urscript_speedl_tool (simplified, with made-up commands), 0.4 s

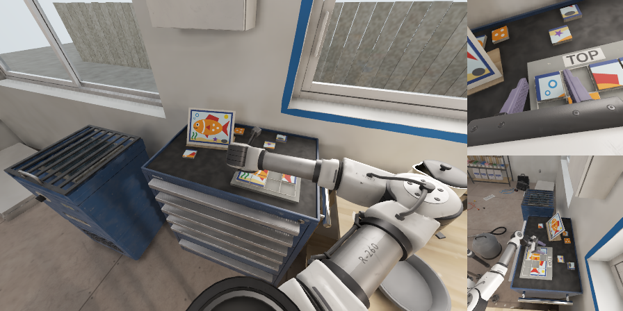R 74 457 529, 27 61 74, 94 0 -34, 61. Base. Camera 1467, 0 66 75, 100 0 0

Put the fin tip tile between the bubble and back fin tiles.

speedl(in_tool([0.006, -0.195, -0.048, 0.10, 0.00, -0.07]), a=5)
rq_move(114)
set_base([0.000, 0.000, 0.000])
